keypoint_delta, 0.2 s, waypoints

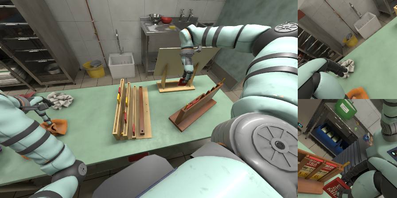R 204 336 419, -2 100 -2, 3 -2 -100, 3, tips 13 30 104, 21 46 106, 6 46 105. L -390 366 216, 0 100 0, 48 0 -88, 81, tips 13 10 103, 18 -89 104, 3 -90 105. Base. Head -29 46. Camera 605, 3 77 64, 100 -4 0

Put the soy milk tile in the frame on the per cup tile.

R555515485500501491510501502t501511496i499494498m499494497 L500500500 B500500500
